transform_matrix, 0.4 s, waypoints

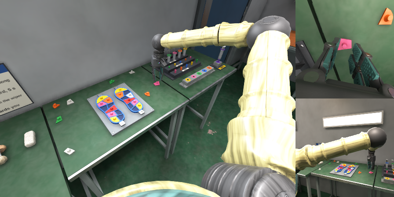R 763 -538 924, -1 1 -100, 41 91 1, 32. Base. Camera 119 -46 1481, 61 -39 -69, -54 -84 0
matrix: -0.914 0.406 -0.010 0.763 0.406 0.914 0.011 -0.538 0.013 0.006 -1.000 0.924; gripper: 0.032
base: 0.000 0.000 0.000

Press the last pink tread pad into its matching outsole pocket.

matrix: -0.914 0.405 -0.006 0.764 0.405 0.914 0.009 -0.539 0.009 0.006 -1.000 0.915; gripper: 0.017
